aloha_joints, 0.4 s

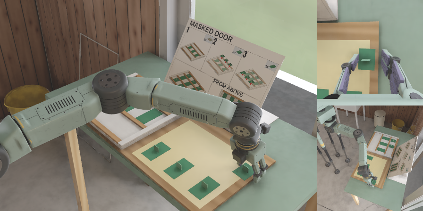R joints -9 100 98 63 98 83 -67, 905 -209 32, 32 14 -94, 22 -97 -7, 60. Torso joints 617. Camera 273 -821 854, 39 72 -58, 88 -48 -1
[-0.161, 1.740, 1.709, 1.104, 1.708, 1.453, -1.169, 0.50, 0.617]

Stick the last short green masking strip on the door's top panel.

[-0.158, 1.739, 1.712, 1.104, 1.711, 1.454, -1.175, 0.31, 0.617]
